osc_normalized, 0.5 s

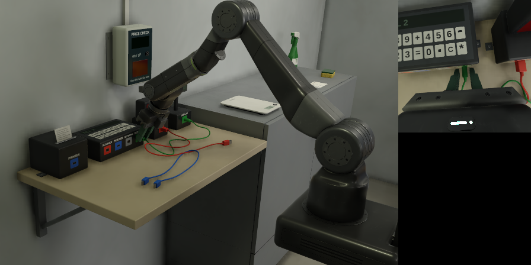R 772 -83 45, 47 0 -88, -2 -100 -1, 24. Camera -219 1129 616, 50 -80 -33, -84 -55 5

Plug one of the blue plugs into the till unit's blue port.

[-0.115, 0.026, 0.147, -0.021, 0.001, 0.055, 0.57]
